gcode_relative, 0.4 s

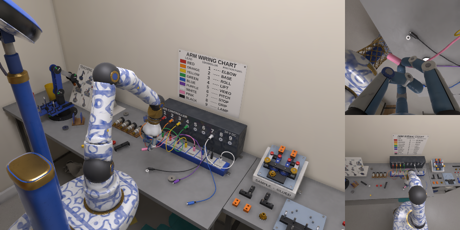R 403 68 979, -18 8 -98, 56 -81 -17, 14, tips 0 28 100, 8 1 143, -9 2 143. Base. Camera -372 -681 1841, 67 52 -53, 62 -79 1

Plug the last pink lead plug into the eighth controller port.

G91 G1 X17.1 Y-104.9 Z22.8 A-2.4 B-6.6 C-32.0 S0.0
